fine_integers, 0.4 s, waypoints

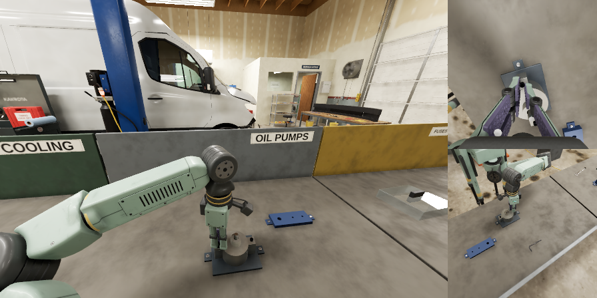R 553 -58 70, 0 0 -100, 94 -34 0, 8. Base. Camera 248 -16 465, 92 -16 -35, -17 -98 0
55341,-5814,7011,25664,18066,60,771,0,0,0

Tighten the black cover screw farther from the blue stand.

55017,-5350,7011,31102,4469,-33,0,-14,3,0
